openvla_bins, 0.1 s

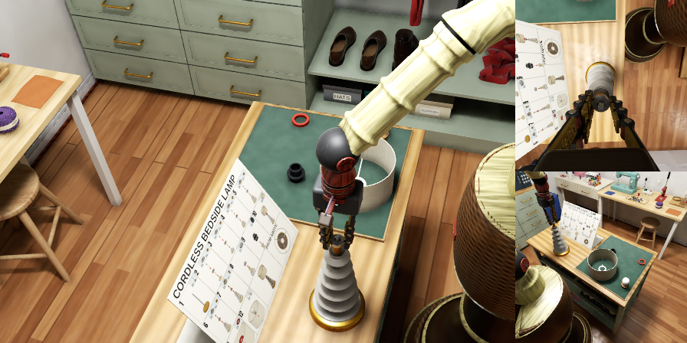R 172 145 1301, 9 66 74, 94 19 -29, 29. Base. Camera 1383, -9 -66 -75

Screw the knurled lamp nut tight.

128 128 129 132 153 157 75 128 128 128
